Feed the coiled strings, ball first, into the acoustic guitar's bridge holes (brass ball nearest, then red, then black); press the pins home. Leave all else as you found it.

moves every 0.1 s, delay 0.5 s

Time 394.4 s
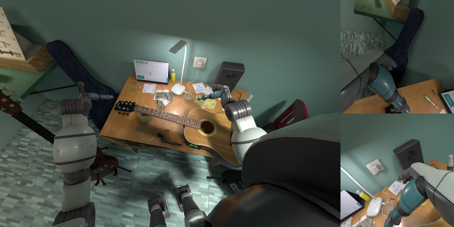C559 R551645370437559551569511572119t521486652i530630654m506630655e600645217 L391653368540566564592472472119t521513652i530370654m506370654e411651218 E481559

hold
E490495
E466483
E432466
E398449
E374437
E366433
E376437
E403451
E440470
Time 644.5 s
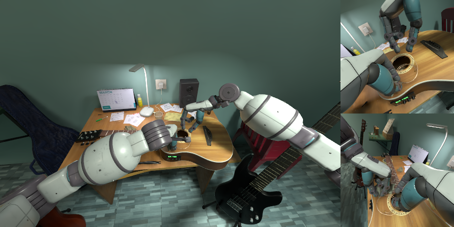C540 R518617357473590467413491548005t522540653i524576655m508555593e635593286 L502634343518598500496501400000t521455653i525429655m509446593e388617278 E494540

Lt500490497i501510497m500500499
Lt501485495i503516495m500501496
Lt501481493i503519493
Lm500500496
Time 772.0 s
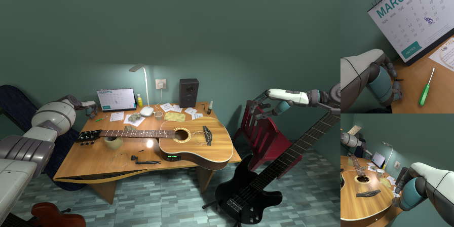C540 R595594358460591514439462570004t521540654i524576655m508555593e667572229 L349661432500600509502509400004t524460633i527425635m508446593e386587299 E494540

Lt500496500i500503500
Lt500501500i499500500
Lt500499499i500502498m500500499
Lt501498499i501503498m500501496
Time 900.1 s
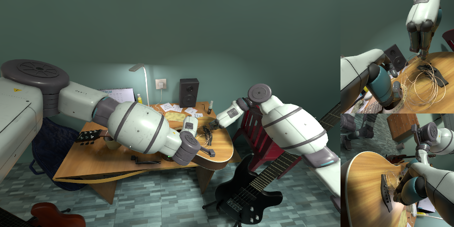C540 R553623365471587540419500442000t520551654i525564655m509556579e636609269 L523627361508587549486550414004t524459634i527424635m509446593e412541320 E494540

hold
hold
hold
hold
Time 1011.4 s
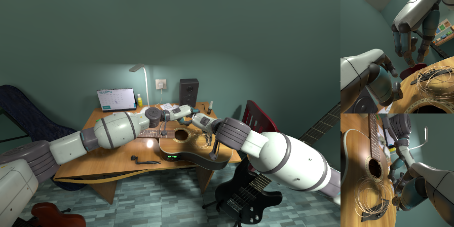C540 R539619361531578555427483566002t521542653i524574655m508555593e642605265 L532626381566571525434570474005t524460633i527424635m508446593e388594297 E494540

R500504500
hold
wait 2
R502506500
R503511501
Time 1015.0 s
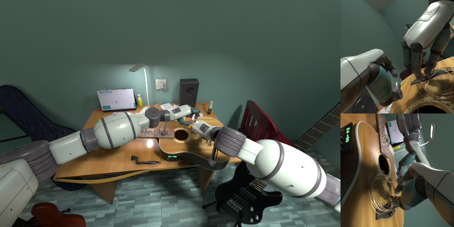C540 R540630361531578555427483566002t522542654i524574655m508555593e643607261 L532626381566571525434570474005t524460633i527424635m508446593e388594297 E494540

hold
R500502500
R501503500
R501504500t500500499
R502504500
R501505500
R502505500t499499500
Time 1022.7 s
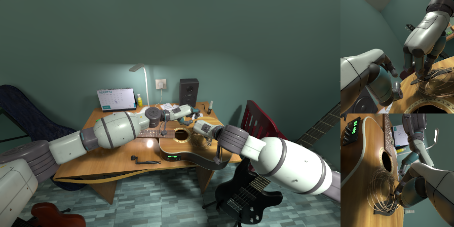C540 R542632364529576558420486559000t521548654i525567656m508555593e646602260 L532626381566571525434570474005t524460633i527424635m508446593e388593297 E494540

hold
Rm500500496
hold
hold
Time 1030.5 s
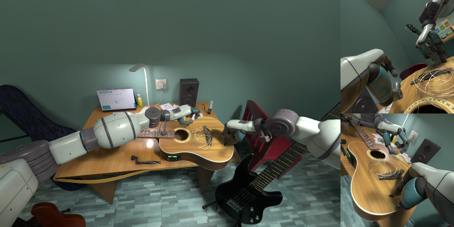C540 R570634349486599496443495582001t521543653i524574656m509554584e666566243 L532626381566571525434570474005t524460633i527424635m508446593e388593297 E494540

R497491498511495488500
R497492497511494488500
R497492497511494489500
R497493497512494489500
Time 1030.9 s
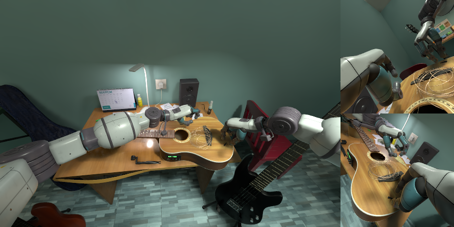C540 R570631349489599500441493581006t522539653i524577655m509554591e667564243 L532626381566571525434570474005t524460633i527424635m508446593e388593297 E494540

R497493498512495488500
R497493498511495489500
R498495498507497493500
hold
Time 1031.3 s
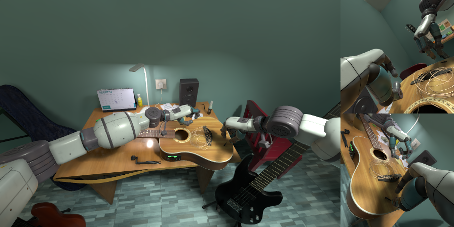C540 R570627349504599514435492575004t521540653i524576655m509554592e667562243 L532626381566571525434570474005t524460633i527424635m508446593e388593297 E494540

hold
hold
hold
hold
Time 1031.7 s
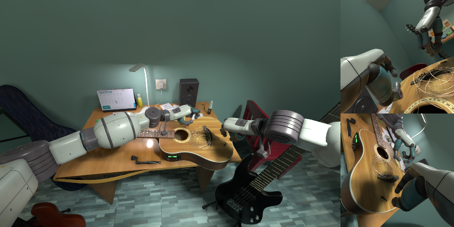C540 R569624349516594529429491570004t521540653i524576655m509554592e667562242 L532626381566571525434570474005t524460633i527424635m508446593e388593297 E494540

Rt500495501i499508501
Rt499479503i498525503
Rt500461502i498543500
Rt501455498i499544496
Rt501466496i500530495
Rt500480496
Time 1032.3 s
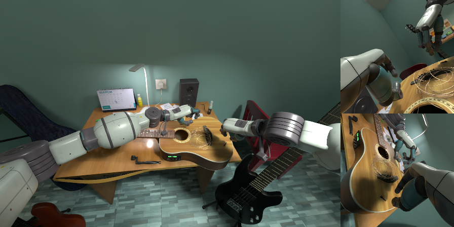C540 R569623348519592533427491568004t521540653i524576655m509554592e667562242 L532626381566571525434570474005t524460633i527424635m508446593e388593297 E494540

hold
hold
Rt500505501i500498500
R500501500t500509501i500495501
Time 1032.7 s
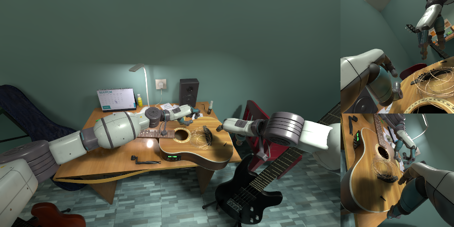C540 R569623348519592533427491568059t521506656i522615656m509554592e667562242 L532626381566571525434570474005t524460633i527424635m508446593e388593297 E494540

Rt500512501i499493502
Rt500511500i500491501
Rt500511500i500489501
Rt500511500i500489500
Rt500510500i500490500
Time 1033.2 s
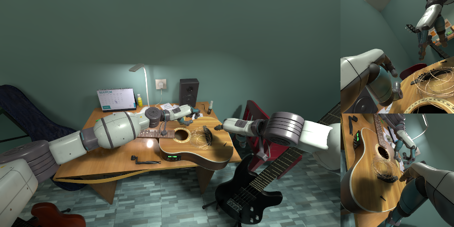C540 R569623348519592533427491568084t521487652i522629653m509554592e667562242 L532626381566571525434570474005t524460633i527424635m508446593e388593297 E494540

Rt501510495i500490500
Rt501511487i500489494
Rt502510484i501489488
Ri502490483
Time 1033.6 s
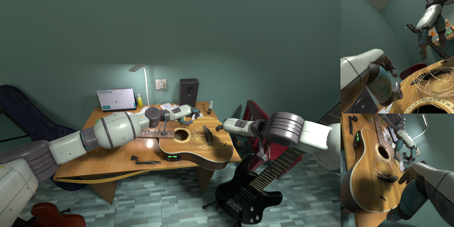C540 R569623348519592533427491568061t521503653i522616655m509554592e667562242 L532626381566571525434570474005t524460633i527424635m508446593e388593297 E494540

Rt501506491i503491486
Rt500507495i502491492
Rt500510497i501490497
Rt500509499i501490499
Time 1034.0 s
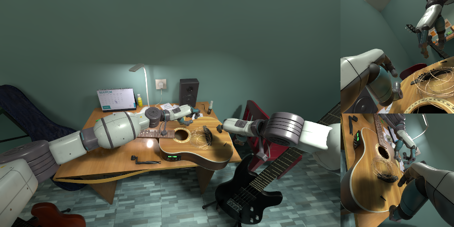C540 R569623348519592533427491568039t523518645i522601652m509554592e667562242 L532626381566571525434570474005t524460633i527424635m508446593e388593297 E494540

Ri501490500
Ri501495500
Rt500505500i500496500
Rt501500500i500499500
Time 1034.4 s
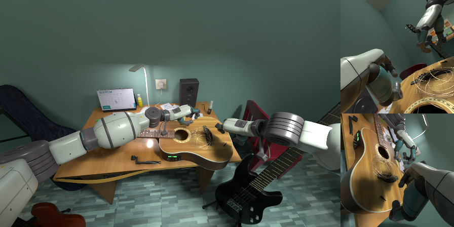C540 R569623348519592533427491568025t524526634i525589636m509554592e667562242 L532626381566571525434570474005t524460633i527424635m508446593e388593297 E494540

Rt501501498i501494498m500500499
Rt500498500i500499500m500500501
Rt500503500
Rt500504501m500500501
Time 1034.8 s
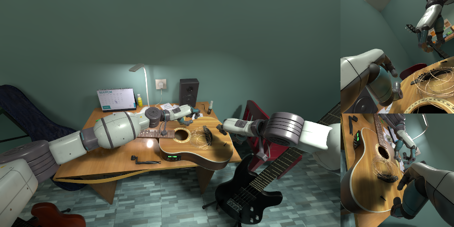C540 R569623348519592533427491568012t524534633i526579635m509554592e667562242 L532626381566571525434570474005t524460633i527424635m508446593e388593297 E494540

hold
Rt500505498i501494498m500500498
Rt499500500i500500501m500501500
Rt499500500i500501500m500501500
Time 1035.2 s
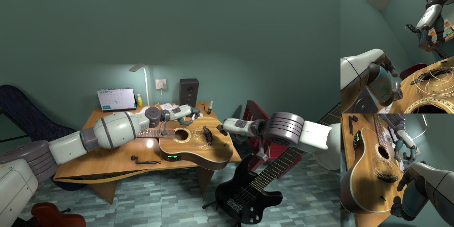C540 R569623348519592533427491568009t525535633i527575635m509554593e667562242 L532626381566571525434570474005t524460633i527424635m508446593e388593297 E494540

Rm500500501
R500501500
hold
R501501500
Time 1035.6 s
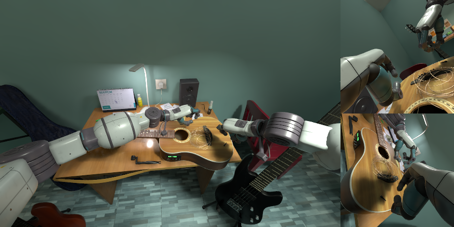C540 R569623348519592533427491568005t525539633i526576635m509554593e667562242 L532626381566571525434570474005t524460633i527424635m508446593e388593297 E494540

R501501500
R500502500
R500502500
R500502500
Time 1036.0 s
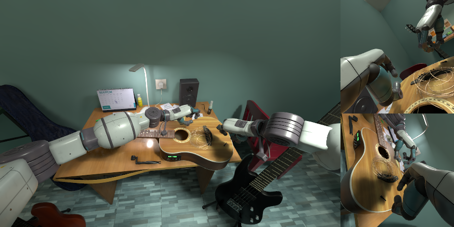C540 R569623348519592533427491568006t524539633i527577635m509554593e667562242 L532626381566571525434570474005t524460633i527424635m508446593e388593297 E494540

R500502500
R500502500
R500502500
R501503500
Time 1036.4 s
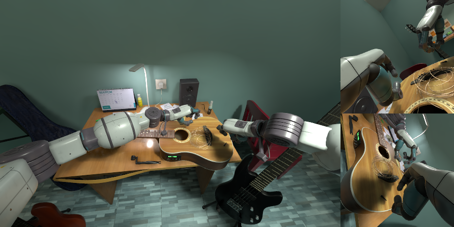C540 R569624348519592533427491568006t524539633i527577635m509554593e667562242 L532626381566571525434570474005t524460633i527424635m508446593e388593297 E494540

R500503500
R500503500
R500503500
R501503500
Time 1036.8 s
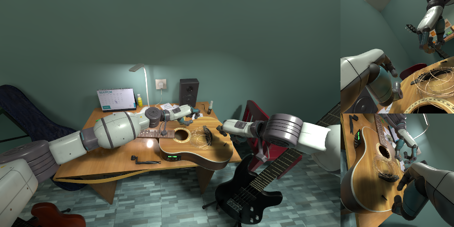C540 R570625348519592533427491568006t524539633i527577635m509554593e667562242 L532626381566571525434570474005t524460633i527424635m508446593e388593297 E494540

R501503500
hold
R500503500
R500503500
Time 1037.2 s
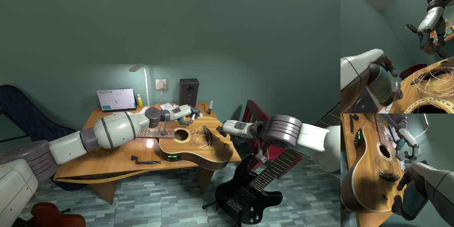C540 R570626348519592533427491568006t524539633i527577635m509554593e667563242 L532626381566571525434570474005t524460633i527424635m508446593e388593297 E494540

R500503500
R501502500
R501503500
R501503500
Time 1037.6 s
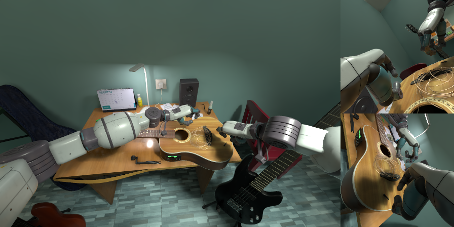C540 R570627348519592533427491568006t524539633i527577635m509554593e667563242 L532626381566571525434570474005t524460633i527424635m508446593e388593297 E494540

R500503500
hold
R500502500
hold
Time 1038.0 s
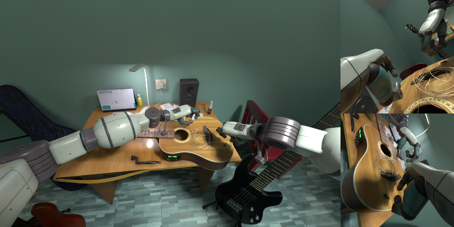C540 R570628348519592533427491568006t524539633i527577635m509554593e667563242 L532626381566571525434570474005t524460633i527424635m508446593e388593297 E494540

R500502500500501500500
hold
R500501500
hold
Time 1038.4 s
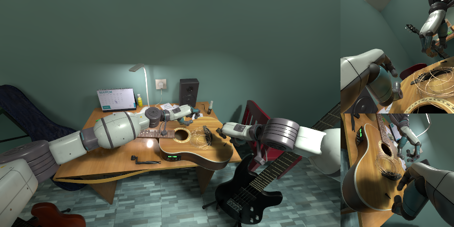C540 R570629348519592533427491568006t524539633i527577635m509554593e667564242 L532626381566571525434570474005t524460633i527424635m508446593e388593297 E494540

hold
hold
hold
R498509498
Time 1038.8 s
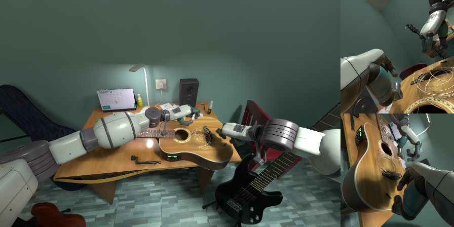C540 R570630348519592533428491568006t524539633i527577635m509554593e667564242 L532626381566571525434570474005t524460633i527424635m508446593e388593297 E494540

R496517496500501500500
R496521496
R497517497
R498514498
R499511499
R500507500
R500503500
Rt501500501
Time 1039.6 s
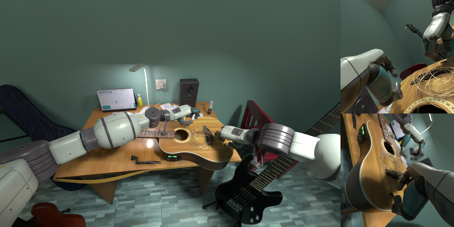C540 R569634347520592533428491569006t524539633i527577635m509554593e666568241 L532626381566571525434570474005t524460633i527424635m508446593e388593297 E494540

hold
Ri500500501
Rt502500502
Rt501503501i500497500
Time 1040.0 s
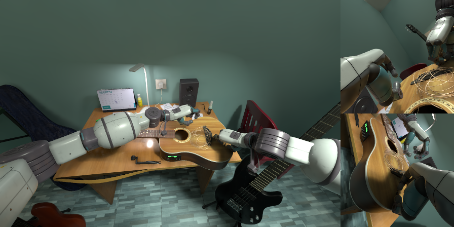C540 R569639347520592533428491569005t523540632i527577635m509554593e666571241 L532626381566571525434570474005t524460633i527424635m508446593e388593297 E494540

Rt501504500i500495500
Rt501504500
Rt501503500i501495500
Rt500503501i500496501
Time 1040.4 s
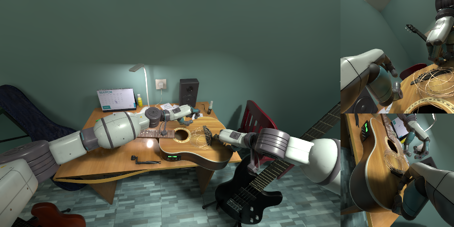C540 R569639347520592533428491569005t523540632i527577635m509554593e666571241 L532626381566571525434570474005t524460633i527424635m508446593e388593297 E494540

Ri500496501
Rt500503500i500496500
Rt500504500i500495500
Rt500504500
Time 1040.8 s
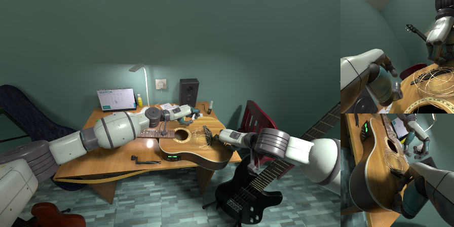C540 R569639347520592533428491569000t524544633i527573635m509554593e666571241 L532626381566571525434570474005t524460633i527424635m508446593e388593297 E494540

Rt500504500i500496500
Rt500501498i500499499m500500499
Rt501502497i501497498m500500496
hold
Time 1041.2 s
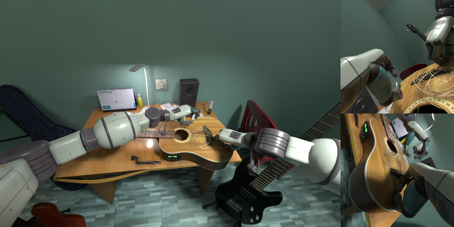C540 R568639347519592533428490569000t524547633i527569635m509554593e666571241 L532626381566571525434570474005t524460633i527424635m508446593e388593297 E494540

Rt501503499i501496499m500500496
Rm500500496
Rm500500496
Rm500500496
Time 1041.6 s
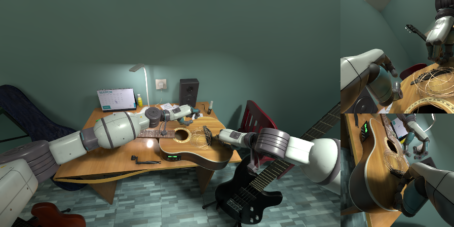C540 R568639347519592533428490569000t524548634i527569635m509554592e666571241 L532626381566571525434570474005t524460633i527424635m508446593e388593297 E494540

hold
R500500499m500500496
R500497499
R500492500
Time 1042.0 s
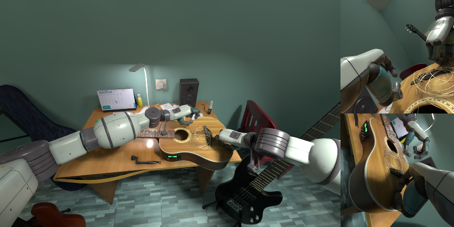C540 R568639347519592533428490569000t524548633i528568635m509555587e666571241 L532626381566571525434570474005t524460633i527424635m508446593e388593297 E494540

R499486500i500498499
R499476500t500502499m500500502
R500470500
R500477501m500500503
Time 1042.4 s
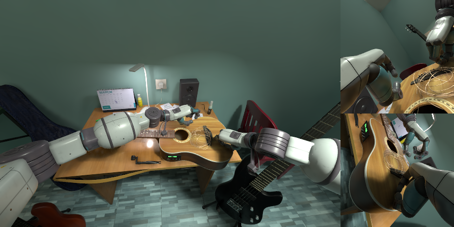C540 R568639347520592533428491569000t524547633i528568635m509555583e666571241 L532626381566571525434570474005t524460633i527424635m508446593e388593297 E494540

R500491500
hold
R501500500
R500500500
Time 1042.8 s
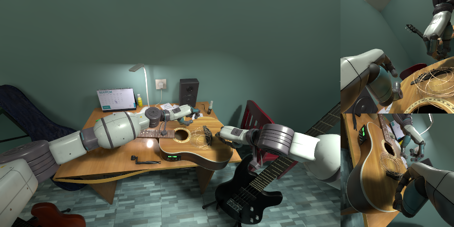C540 R568632347520592533428491569000t524547634i528568635m509554582e666568242 L532626381566571525434570474005t524460633i527424635m508446593e388593297 E494540

R499498501499503503500e500496502
R498497503498507509500
R499495505497510515500
R498495505496510517500
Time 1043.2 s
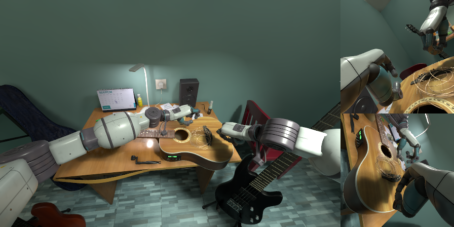C540 R568628347520592533428491569000t524547634i528568635m509554584e667565242 L532626381566571525434570474005t524460633i527424635m508446593e388593297 E494540

R498494505496510517500
R498495505497511517500
R498495505497511517500
R498495504497511517500
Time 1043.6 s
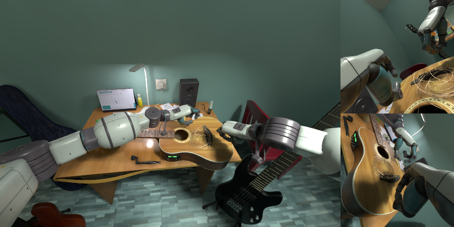C540 R568627347516594531432488572000t524547634i528568635m509554584e667564242 L532626381566571525434570474005t524460633i527424635m508446593e388593297 E494540

R498495504497511517500
R498496504497511517500
R498496505497511517500
R498497505497511517500
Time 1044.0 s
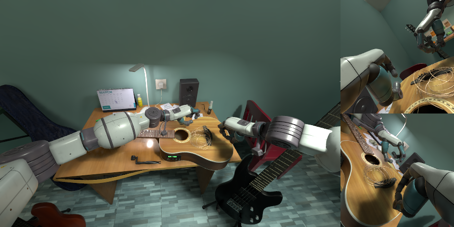C540 R566625349496597524450477584000t524547634i528568635m509554584e668560240 L532626381566571525434570474005t524460633i527424635m508446593e388594297 E494540

R497497505497511517500
R497498504497510516500
R497499505497510516500
R497500505497511517500
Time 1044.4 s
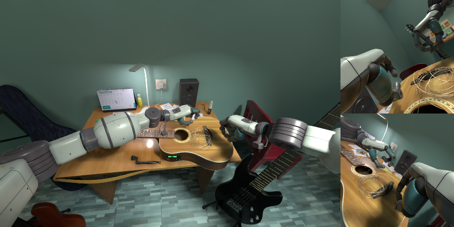C540 R564623351476595521470472591000t524547634i528568635m509554584e669557239 L532626381566571525434570474005t524460633i527424635m508446593e388594297 E494540

R496501505496511517500
R496502505496511517500
R495503506497511517500
R495504506497511517500
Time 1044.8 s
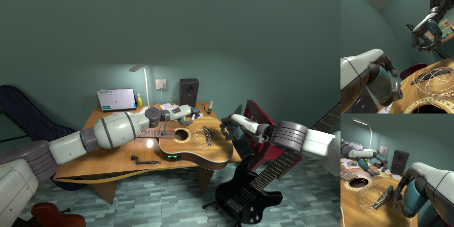C540 R563621353458588522490472595000t524547634i528568635m509554584e669557237 L532626381566571525434570474005t524460633i527424635m508446593e388594297 E494540

R495505506497511516500
R495506506497512516500t501502499
R494507506497512517500
R494507507497511517500t501503499
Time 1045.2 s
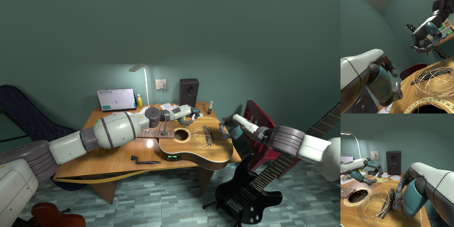C540 R560621355442578525511477597000t524547634i528568635m509554584e668565234 L532626381566571525434570474005t524460633i527424635m508446593e388593297 E494540

R494508507497511516500i500497498m500500499
R493508506497511516500i500498499
R493510505497509514500
R493511505498506508500m500500501
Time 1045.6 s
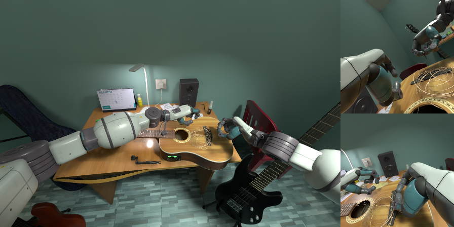C540 R558622358430564532531487594000t524547634i528568635m509554584e663584229 L532626381566571525434570474005t524460633i527424635m508446593e388593297 E494540

R493512505500503503500
R492514505
R493512504
R496506502
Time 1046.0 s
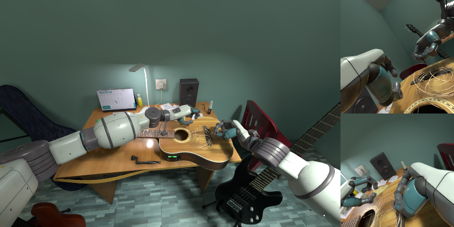C540 R555625361422549540546500589000t524547634i527568635m509554584e653606223 L532626381566571525434570474005t524460633i527424635m508446593e388593297 E494540

hold
hold
hold
hold
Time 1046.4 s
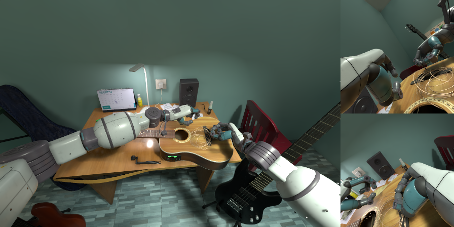C540 R551630363421545542549503587000t524547634i527568635m509554585e646617221 L532626381566571525434570474005t524460633i527424635m508446593e388593297 E494540

hold
L505486501496502503500e500473514
L509473501491503507500e502444528
L513463503488504509500e508426535
L515469502486504511500e516424533
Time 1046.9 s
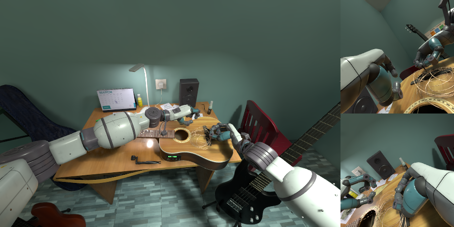C540 R551631363421545543549503587000t524547634i527568635m509554585e644618221 L532626381566571525434570474005t524460633i527424635m508446593e388593297 E494540

L519474503485504511500e526428531
L522483503485504512500e534438528
L525493502485504512500e540452524
L527496503485504512500e545462521
